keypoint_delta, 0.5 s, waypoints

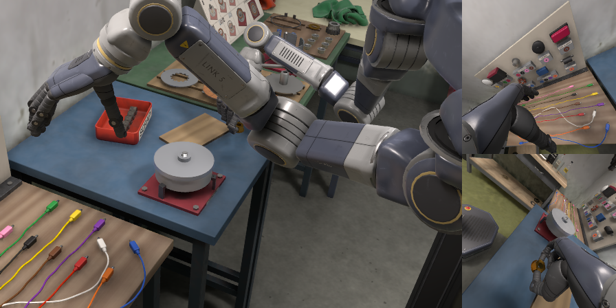R 87 753 1160, -1 100 0, -42 0 -91, 10, tips 18 29 107, 18 63 108, 6 45 63, -10 43 56, -22 42 51. L -183 465 692, 0 100 0, 100 0 -8, 96, tips 15 12 123, 21 -106 124, 4 -106 125, -13 -107 122, -28 -104 102. Base. Camera 803, 6 58 81, 100 -9 0

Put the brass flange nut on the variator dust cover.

R446463420479499489521499507t500509495i502489494m500500500r500500500l500500500 L499501500 B500500500
